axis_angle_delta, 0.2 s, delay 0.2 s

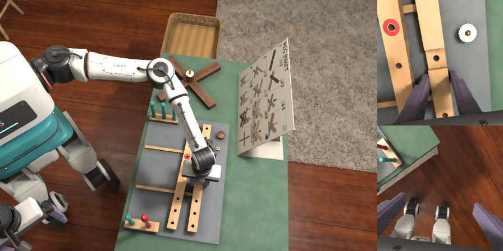R 436 -61 328, 0 0 -100, 0 -100 0, 128. L 531 427 34, 0 0 -100, 74 67 0, 39. Base. Camera 766 149 1172, -35 31 -88, 63 78 2

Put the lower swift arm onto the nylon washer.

left position: 0.0 0.0 0.6; gripper: 0.0
